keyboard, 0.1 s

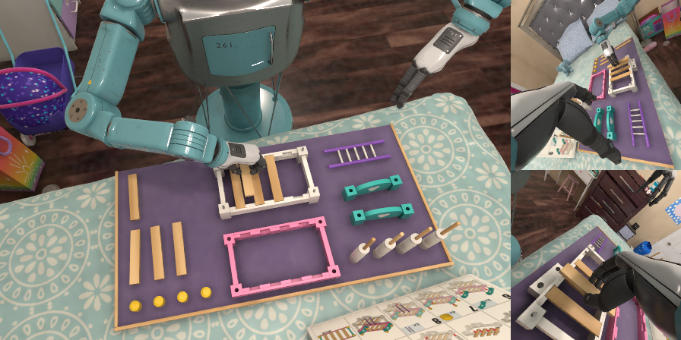R -51 766 385, 0 100 0, 98 0 19, 20, tips 15 30 124, 23 65 125, 7 64 125. L 324 588 492, 0 100 0, 73 0 68, 96, tips 15 12 123, 24 -105 124, 6 -106 125. Base. Camera 876, -3 89 45, 100 3 0

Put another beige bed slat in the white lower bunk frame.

R> d28 f1 w2 x15
